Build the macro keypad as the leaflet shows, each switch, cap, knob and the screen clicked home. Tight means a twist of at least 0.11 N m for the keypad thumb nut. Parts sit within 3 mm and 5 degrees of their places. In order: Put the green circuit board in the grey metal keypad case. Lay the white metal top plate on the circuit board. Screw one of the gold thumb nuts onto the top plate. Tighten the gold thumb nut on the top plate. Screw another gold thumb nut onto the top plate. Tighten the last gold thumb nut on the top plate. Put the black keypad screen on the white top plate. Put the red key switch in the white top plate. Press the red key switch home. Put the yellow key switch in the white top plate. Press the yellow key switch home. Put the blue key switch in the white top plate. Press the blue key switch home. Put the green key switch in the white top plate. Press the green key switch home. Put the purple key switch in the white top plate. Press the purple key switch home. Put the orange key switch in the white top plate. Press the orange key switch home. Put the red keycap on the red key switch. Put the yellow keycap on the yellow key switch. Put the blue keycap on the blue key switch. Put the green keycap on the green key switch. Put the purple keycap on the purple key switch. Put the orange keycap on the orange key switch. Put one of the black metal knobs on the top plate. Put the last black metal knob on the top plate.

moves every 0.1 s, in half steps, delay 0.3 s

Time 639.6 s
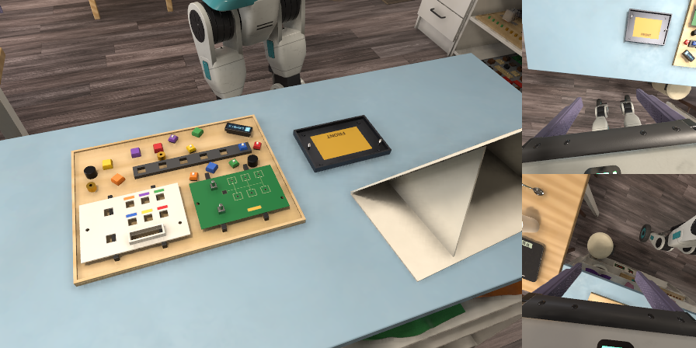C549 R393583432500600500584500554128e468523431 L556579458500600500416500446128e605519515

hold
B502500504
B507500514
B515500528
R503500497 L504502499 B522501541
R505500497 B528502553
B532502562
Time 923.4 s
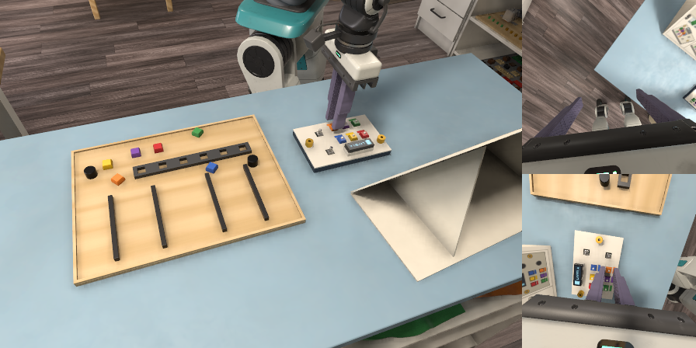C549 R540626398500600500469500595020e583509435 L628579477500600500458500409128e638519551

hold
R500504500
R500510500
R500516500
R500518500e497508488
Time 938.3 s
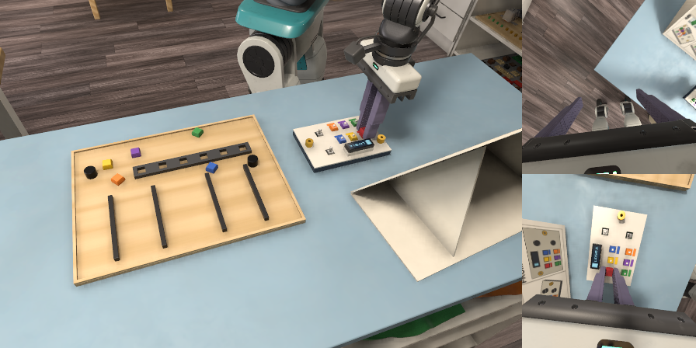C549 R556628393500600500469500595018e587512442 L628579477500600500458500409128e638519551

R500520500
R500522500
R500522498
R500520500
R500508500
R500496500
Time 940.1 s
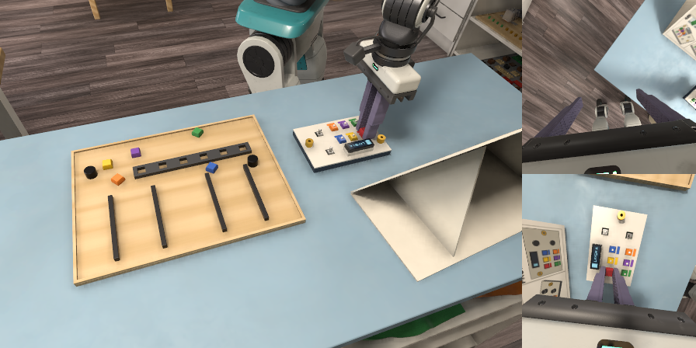C549 R556628393500600500469500595018e587513442 L628579477500600500458500409128e638519551

hold
R500500500
R500496500
R498476500
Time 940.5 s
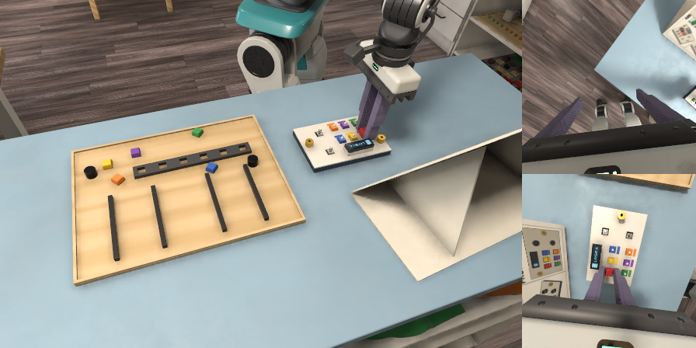C549 R556629393500600500469500595023e587513442 L628579477500600500458500409128e638519551

R490458500500500500506
R464450494
R436456488
R413472485500502500500
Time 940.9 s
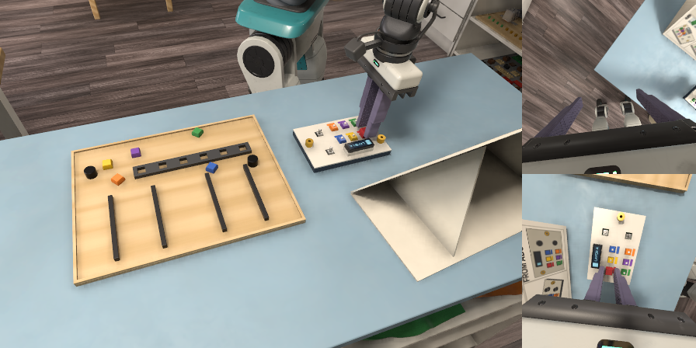C549 R555625393500600500469500595023e586512443 L628579477500600500458500409128e638519551

R400488484e467490425
R396496483e458496415
R395498481
R394498483500502502500
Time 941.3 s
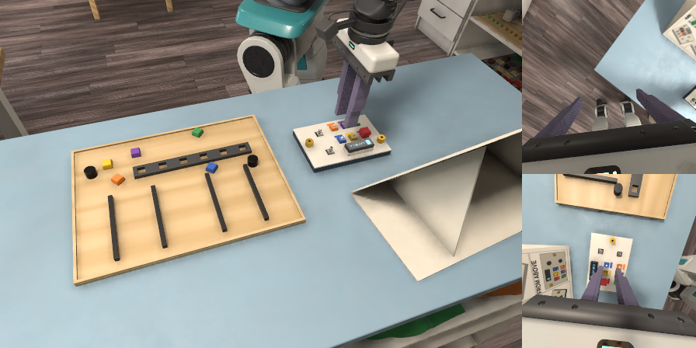C549 R540617391500600500469500595029e583506437 L628579477500600500458500409128e638519551

R394496483
R396498483
R395500481
R395502481
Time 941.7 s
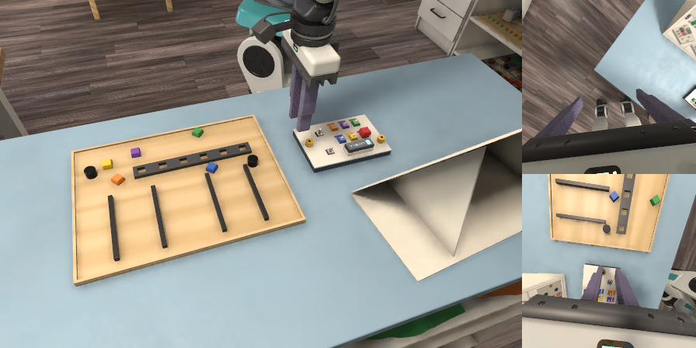C549 R517616387500600500470500595029e573506418 L628579477500600500458500409128e638519551

R396502483500502500500
R396502483
R396504483
R396506483
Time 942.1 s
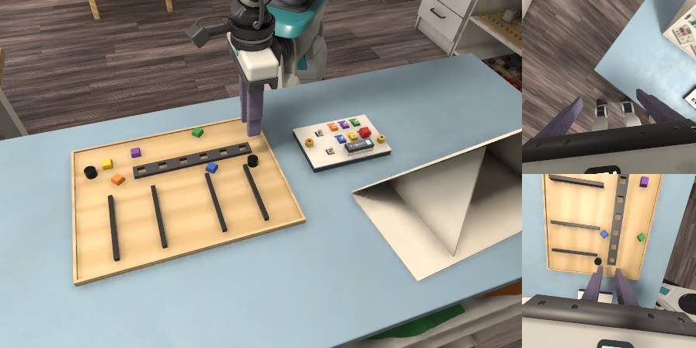C549 R493617383500600500470500595029e558510402 L628579477500600500458500409128e638519551

R395506481498502502500
R395506481
R396508483
R396508483
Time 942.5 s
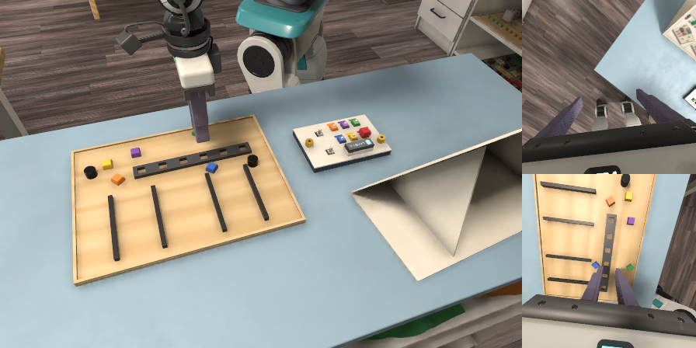C549 R470618379501600501471499596029e538515391 L628579477500600500458500409128e638519551

R395508481498502500500
R398508482
R402510483
R429518487
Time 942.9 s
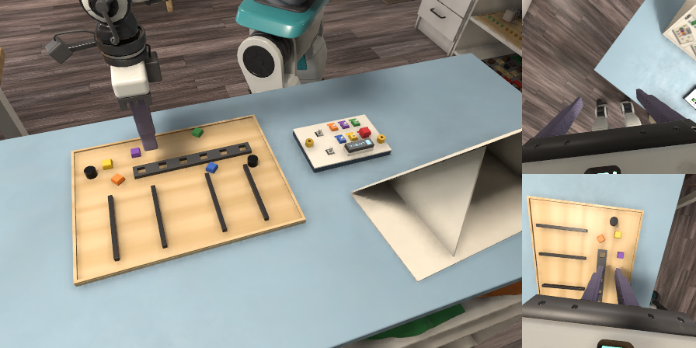C549 R447619375500600501472499596029e518522386 L628579477500600500458500409128e638519551

R461524492
R487516495
hold
hold
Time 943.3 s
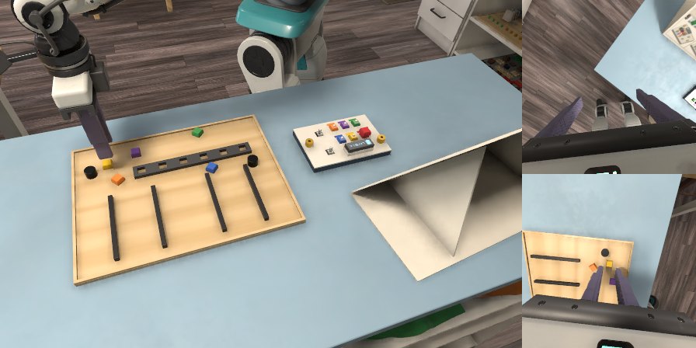C549 R429622372501600501472500596029e498527387 L628579477500600500458500409128e638519551

hold
hold
R500518500500496500500
R498536500500494500500
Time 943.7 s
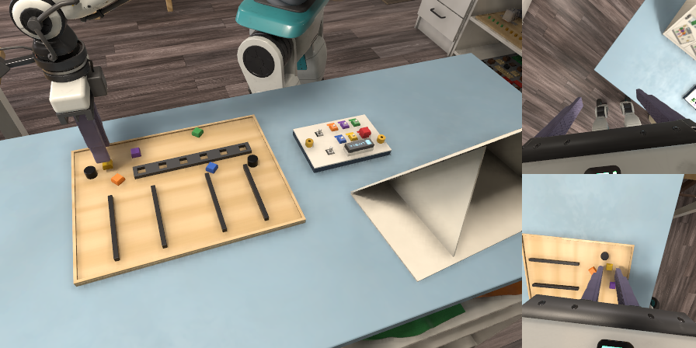C549 R428624372500600500472500596029e496528387 L628579477500600500458500409128e638519551

R498538500
R500530498498498502500
R500518500
R500508500500500500500
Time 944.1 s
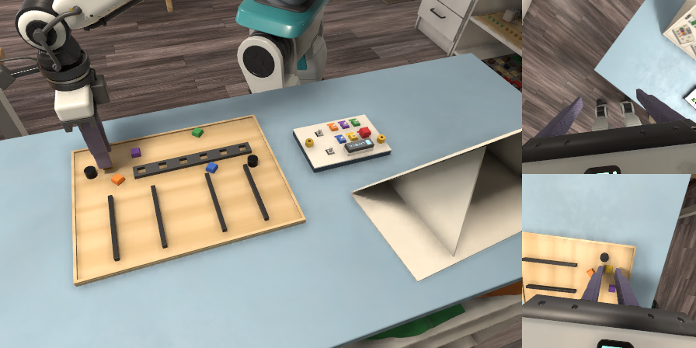C549 R428629372500600500470500595029e494529388 L628579477500600500458500409128e638519551

R500504500
hold
hold
R500498500500500500472
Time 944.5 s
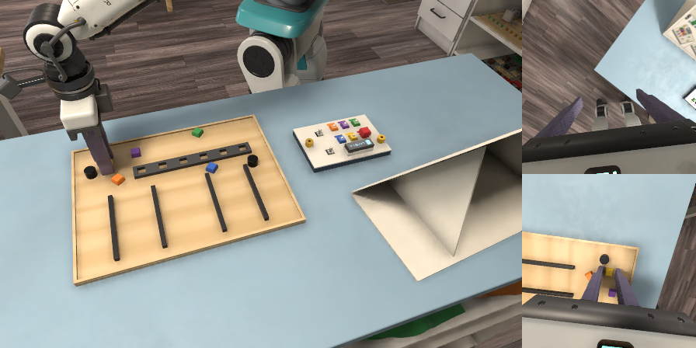C549 R428632372500600500469500595029e493529388 L628579477500600500458500409128e638519551

hold
R500500500
hold
hold
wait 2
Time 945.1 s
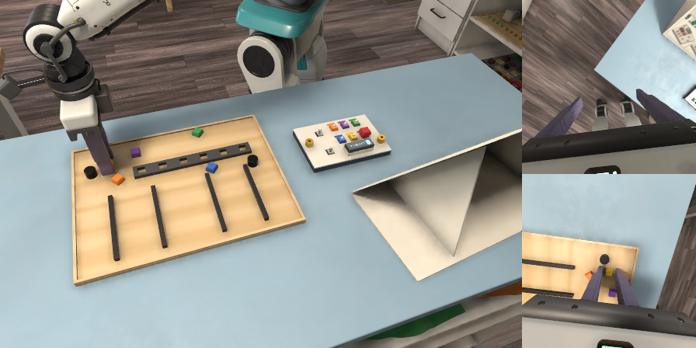C549 R428632372500600500469500595020e492529388 L628579477500600500458500409128e638519551

hold
R502476502
R509454502
R536446506
R566450510
R589466513
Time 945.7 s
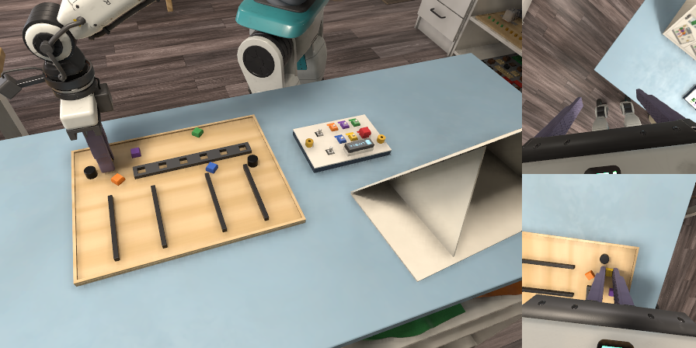C549 R428630372500600500469500595017e494529388 L628579477500600500458500409128e638519551

R602484516
R606490517
R607490519
R607492519
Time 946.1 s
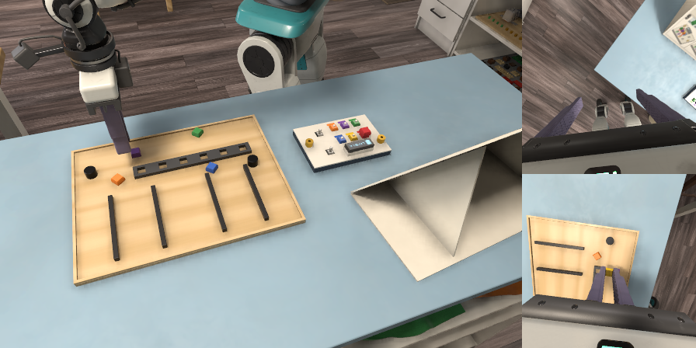C549 R441620374499600499469501595017e510523386 L628579477500600500458500409128e638519551

R606492517
R606492517
R606494517
R606496517
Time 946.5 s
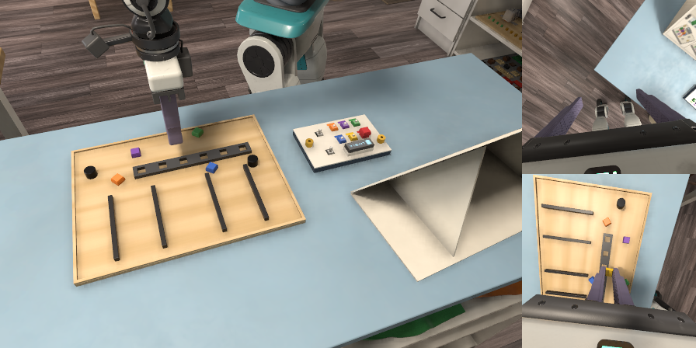C549 R464618377499600499469501595017e531516389 L628579477500600500458500409128e638519551

R606496517
R604496517
R606498517
R606500517
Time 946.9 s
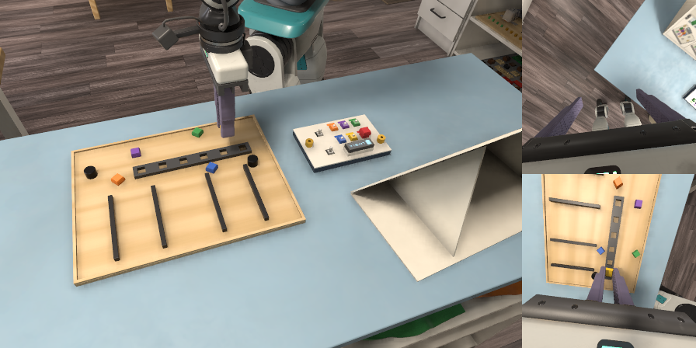C549 R488616381499600499469500595017e551510398 L628579477500600500458500409128e638519551

R606502517
R606502517
R606502517
R606502517
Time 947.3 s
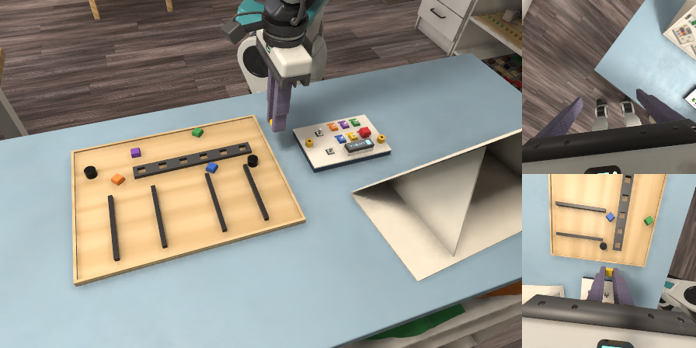C549 R511616385499600499469500595017e568506412 L628579477500600500458500409128e638519551

R602504516
R585518514
R564532510
R536540506
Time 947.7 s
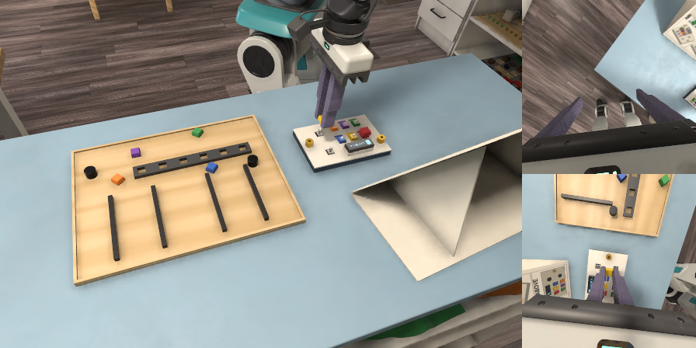C549 R535616389499600499470500595017e580505431 L628579477500600500458500409128e638519551

R513538501
R502524500
hold
hold
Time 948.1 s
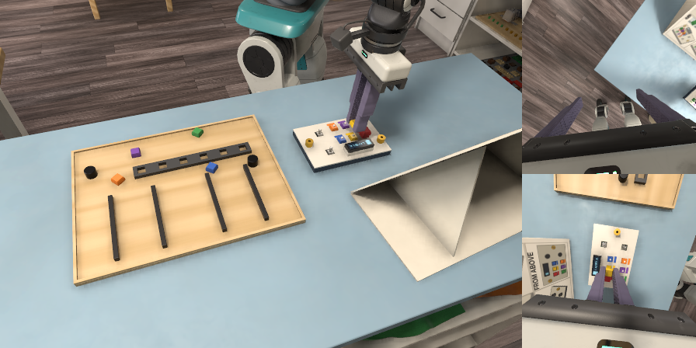C549 R549622391499600500470500595017e585509439 L628579477500600500458500409128e638519551

hold
hold
hold
R500504500
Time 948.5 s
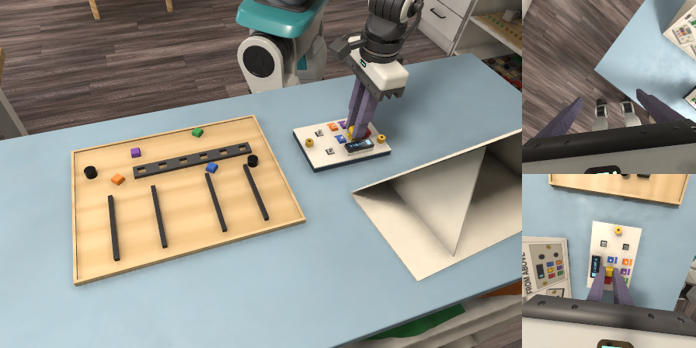C549 R549625391500600500469500595017e585511438 L628579477500600500458500409128e638519551

R500508500
R500510500
R500510500
R500508500
R500508500
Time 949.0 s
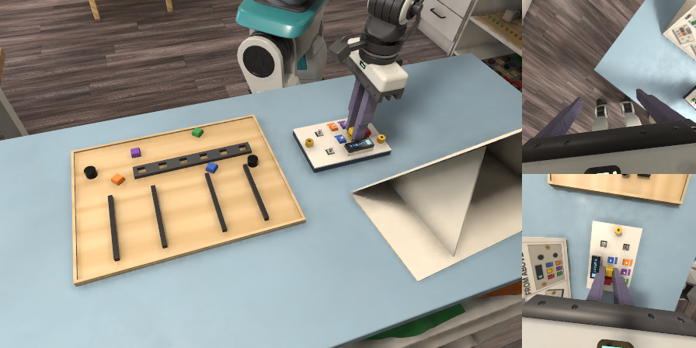C549 R549627391500600500470500595017e585512438 L628579477500600500458500409128e638519551

R500506500
hold
hold
R500508500
